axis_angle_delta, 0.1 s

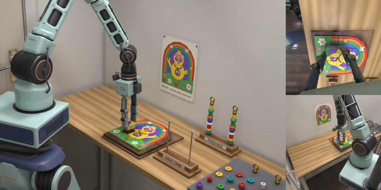R 306 -263 82, -1 -5 -100, 98 -19 0, 53. Base. Camera -1116 -807 848, 87 30 -39, 34 -94 4

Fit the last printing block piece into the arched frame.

position: -0.2 -0.1 -0.5; rotation: 0.00 0.00 -1.00 1.5; gripper: 4.9
base: 0.0 0.0 0.0
